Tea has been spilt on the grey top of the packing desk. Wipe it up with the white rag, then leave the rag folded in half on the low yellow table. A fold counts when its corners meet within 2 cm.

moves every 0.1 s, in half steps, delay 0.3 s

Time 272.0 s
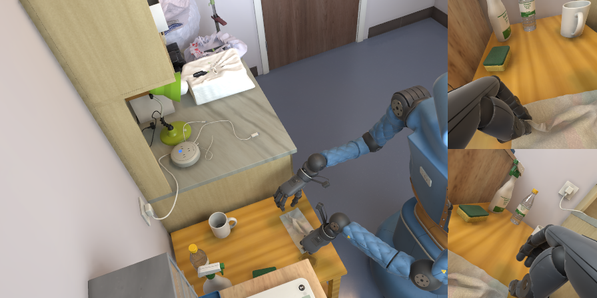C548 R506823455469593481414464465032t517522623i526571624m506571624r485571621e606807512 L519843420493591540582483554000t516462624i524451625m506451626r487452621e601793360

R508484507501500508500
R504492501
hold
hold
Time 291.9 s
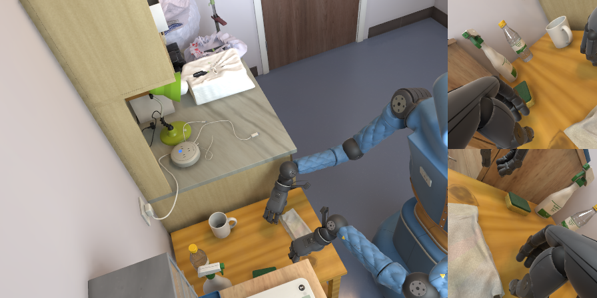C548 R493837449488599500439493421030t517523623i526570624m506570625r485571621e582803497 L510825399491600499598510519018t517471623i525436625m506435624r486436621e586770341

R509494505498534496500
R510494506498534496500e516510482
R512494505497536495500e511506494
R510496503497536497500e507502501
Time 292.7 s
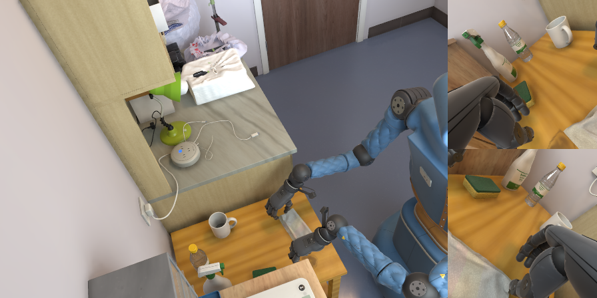C548 R497837452495600500406495465030t517523623i526570624m506570625r485571621e590807493 L510825399490600499598510519018t517471623i525436625m506435624r486436621e586770341

R507520501498508499500e502500507
R504526501500504500500e502500504
R503524500e503500500
R503512500e500500497
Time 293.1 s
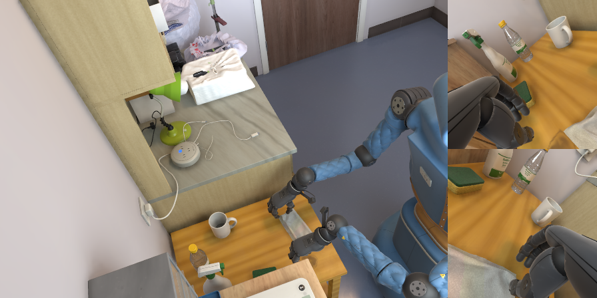C548 R498839453497600499402497482030t517523623i526570624m506570625r485571621e592808493 L510825399490600499598510519018t517471623i525436625m506435624r486436621e586770341

hold
hold
hold
hold
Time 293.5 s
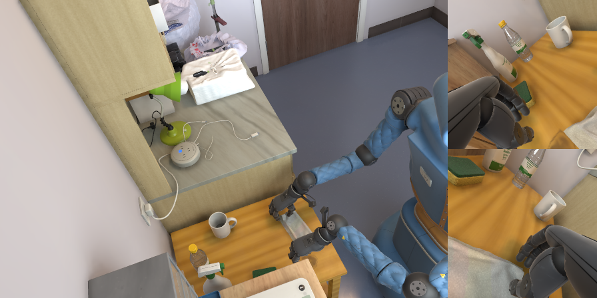C548 R499844453497600500401497483030t517523623i526570624m506570625r485571621e593808494 L510825399491600499598510519018t517471623i525436625m506435624r486436621e586770341

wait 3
R500498500t500505500i500496500m500495500r500495500
R500500500
Ri500496500m500495500
R501498498t500504500i500496500m500495500r500495500
Ri500496500m500495500
R498498499t500503500i500496500m500494500r500495500
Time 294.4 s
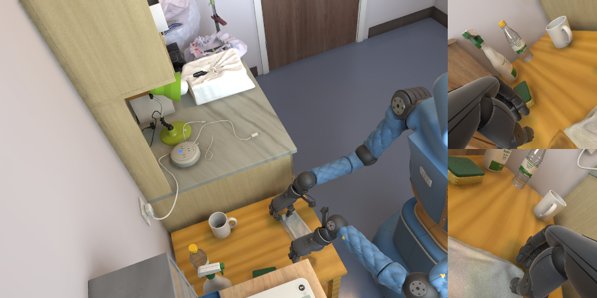C548 R498844453497600500401497483021t517528623i525566624m506565625r486566621e592808493 L510825399491600499598510519018t517471623i525436625m506435624r486436621e586770341

Rt500503500i500496500m500494500r500495500
R500496500t500504500i500496500m500494500r500495500
Rt500504500i500496500m500494499r500495500
Rt500504500i500496500m500494499r500495500
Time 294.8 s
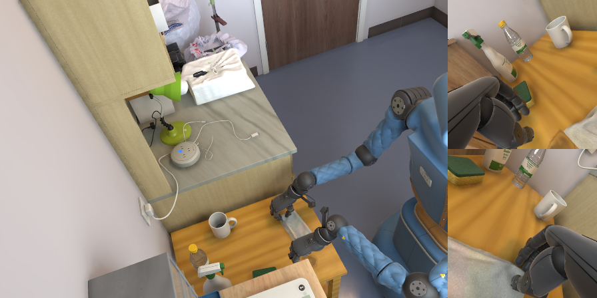C548 R498844453497600500401497483013t517531623i525561624m506559625r486561621e592808493 L510825399490600499598510519018t517471623i525436625m506435624r486436621e586770341

Rt500504500i500495500m500495500r500495500
Rt500504500i500495500m500496500r500495500
Rt500504500i500495500m500495500r500495500
Rt500505500i500495500r500495500
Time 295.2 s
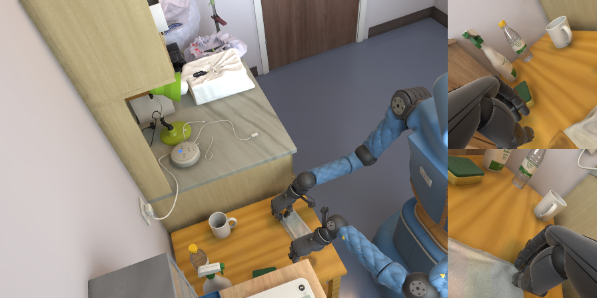C548 R498844453497600500401497483002t517536623i524556625m506552624r487555621e592808493 L510825399490600499598510519018t517471623i525436625m506435624r486436621e586770341

Ri500495500r500496500
Rt500507500i500495499
Rt500505499i500497499m500498499
Rt501512496i499494498m500495498
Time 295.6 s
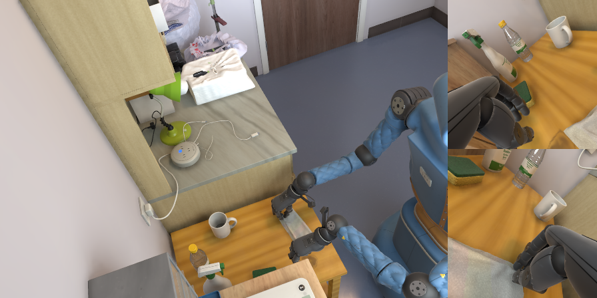C548 R498844453497600500401497483000t517537624i524552625m506549626r487549621e592808493 L510825399490600499598510519018t517471623i525436625m506435624r486436621e586770341

Rt502520492i499490496m500493496
Rt502525489i499488494m500491495
Rt503525490
hold
R501492498i499488495
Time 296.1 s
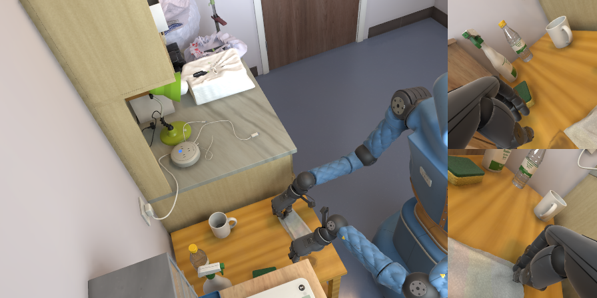C548 R498844453497600500401497483000t517539624i524548624m506550626r487548621e592808493 L510825399490600499598510519018t517471623i525436625m506435624r486436621e586770341

R501486498
R501478498
R502476501
R502476501
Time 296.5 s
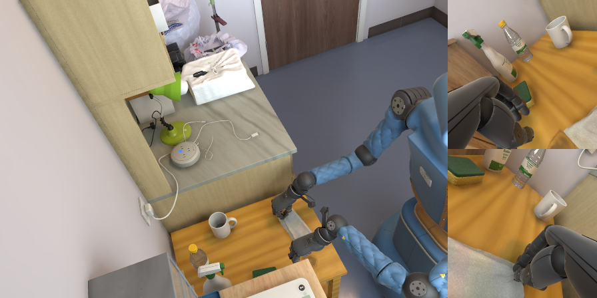C548 R498844453497600500401497483000t516540624i524549624m506550626r487548621e592808493 L510825399491600499598510519018t517471623i525436625m506435624r486436621e586770341

R503478500
R501484498
hold
R502496501
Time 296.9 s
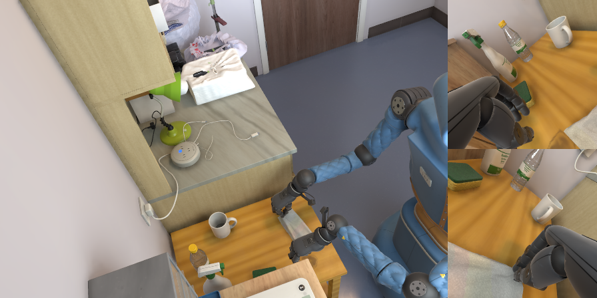C548 R498839453497600500401497483000t516540624i524548624m506550626r487548621e591807493 L510825399490600499598510519018t517471623i525436625m506435624r486436621e586770341

hold
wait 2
R501486498
R498476499
R493472499
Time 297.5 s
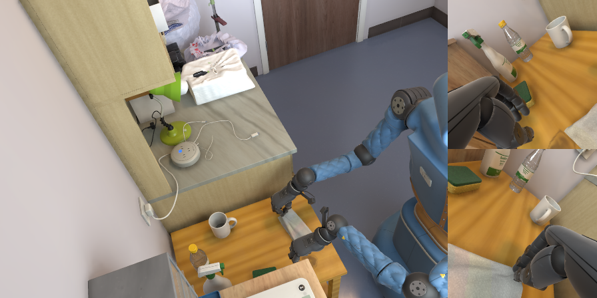C548 R498838453497600500401497483000t516540624i524548624m506550626r487548621e591807494 L510825399490600499598510519018t517471623i525436625m506435624r486436621e586770341

R490478499
R487492500
R484506500
R483514498
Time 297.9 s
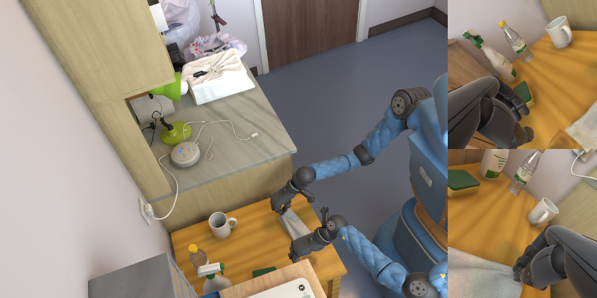C548 R497834453497600500401497483000t516540624i524548624m506550626r487548621e588806493 L510825399490600499598510519018t517471623i525436625m506435624r486436621e586770341

R486516498
R489514498
R491514498
R493516499
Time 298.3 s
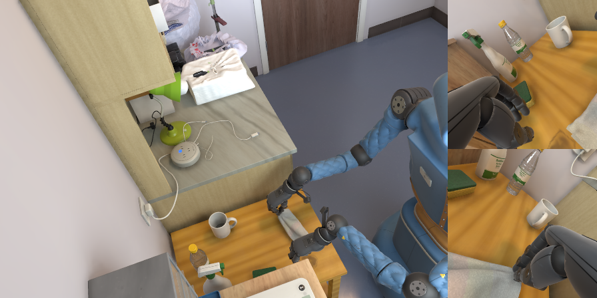C548 R493836453497600500401497483000t516540624i524548624m506550626r487548621e586806492 L510825399491600499598510519018t517471623i525436625m506435624r486436621e586770341

R493514499500500500500
R496506499
R501500498
hold
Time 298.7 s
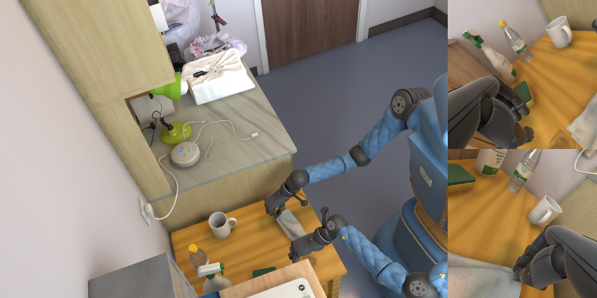C548 R491840453497600500401497483000t516540624i524548624m506550626r487548621e585805491 L510825399490600499598510519018t517471623i525436625m506435624r486436621e586770341

hold
hold
R510488501498498509500
R517478502496496517500
R521474503496496523500
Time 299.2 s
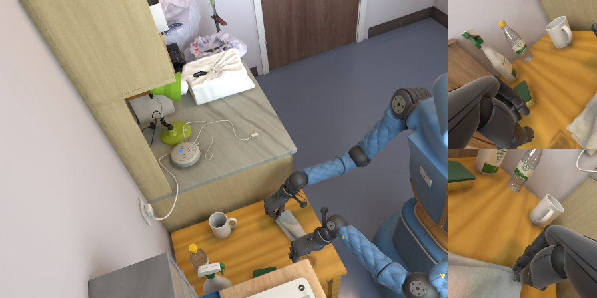C548 R490841452497600500401497483000t516540624i524548624m506550626r487548621e585805491 L510825399490600499598510519018t517471623i525436625m506435624r486436621e586770341

R524474502495496527500
R524478502494496532500
R524482502493496533500
R524486502493496533500
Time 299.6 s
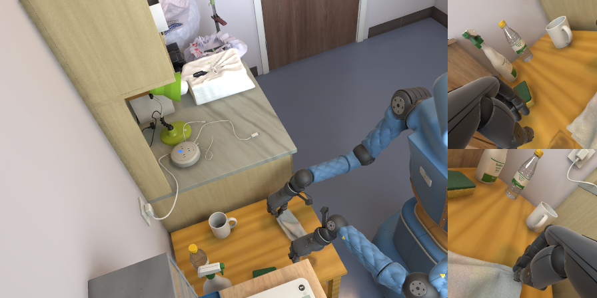C548 R493837452483599496403483481000t516540624i524548624m506550626r487548621e595808496 L510825399491600499598510519018t517471623i525436625m506435624r486436621e586770341

R523490504493496533500
R521494503493496533500
R521496503493496533500
R519496503491496532500
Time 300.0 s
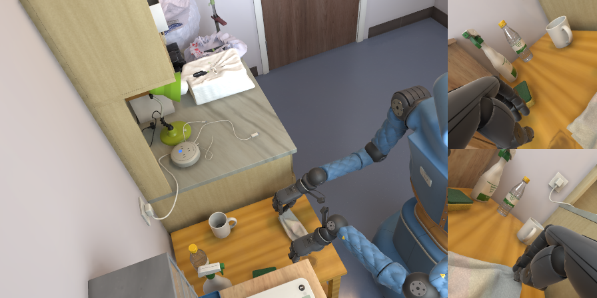C548 R498834453459591490411458480000t516540624i524548624m506550626r487548621e609811499 L510825399491600499598510519018t517471623i525436625m506435624r486436621e586770341

R517498502492496530500
R514498502496496523500
R510496501497498516500
hold
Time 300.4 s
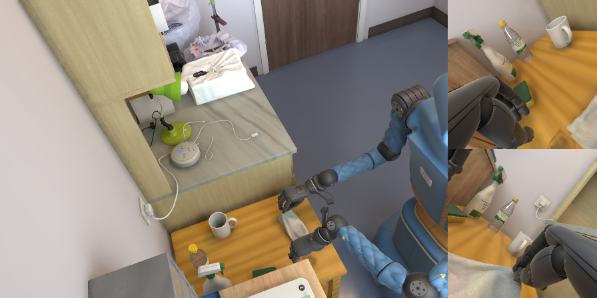C548 R501833454439577483425437480000t516540624i524548624m506550626r487548621e621812498 L510825399491600499598510519018t517471623i525436625m506435624r486436621e586770341

R503498500
hold
hold
hold
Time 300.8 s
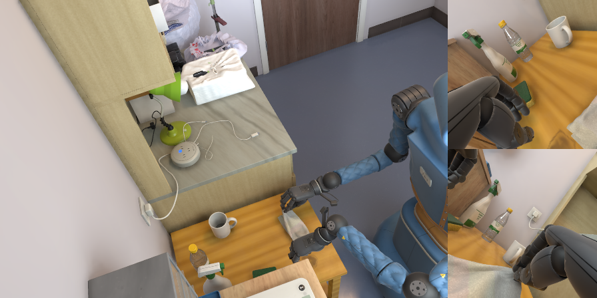C548 R502833454432571481432429481000t516540624i524548624m506550626r487548621e623812496 L510825399491600499598510519018t517471623i525436625m506435624r486436621e586770341

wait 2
R490498497
R480500493
R477502493
R480502493
R481504494
